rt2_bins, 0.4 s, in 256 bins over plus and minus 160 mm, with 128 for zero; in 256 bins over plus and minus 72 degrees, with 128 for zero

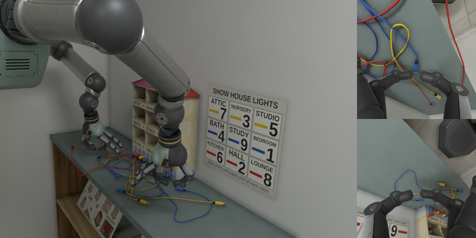R 357 -405 132, 20 17 -97, -65 76 0, 12, tips 0 -16 129, 23 102 129, 0 14 131, -23 103 129. L 415 185 46, 20 15 -97, -69 72 -3, 12, tips 0 16 129, 23 -102 129, 0 -14 131, -23 -103 129. Base. Camera -169 -1054 542, 62 74 -25, 77 -63 4

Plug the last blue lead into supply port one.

0 128 128 128 128 128 128 231 128 128 128 128 128 128 128 128 128 128 128 128 131 129 124 128 127 129 230 128 128 128 128 128 128 128 128 128 128 128 128 128 128 128
